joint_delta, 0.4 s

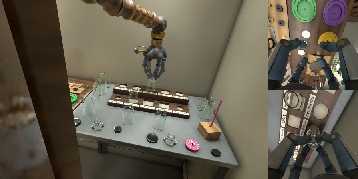R joints -38 69 101 79 -70 -75 -13, 742 -267 162, 1 -1 -100, 85 -52 2, 24, tips 0 -19 178, 22 -1 178, -1 25 178, -23 0 178. L joints 72 59 -104 108 56 -88 85, 573 355 167, 0 0 -100, -71 -71 0, 59, tips 0 39 179, 40 0 179, 0 -39 179, -39 0 179. Torso joints 511. Base. Camera -99 -190 493, 88 3 -47, 7 -99 7

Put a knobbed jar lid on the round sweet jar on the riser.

R499511504510490490491485t500526482i463501474m501463475r537501475 L504501500505500499501500t500500500i500500500m500500500r500500500 B500500500
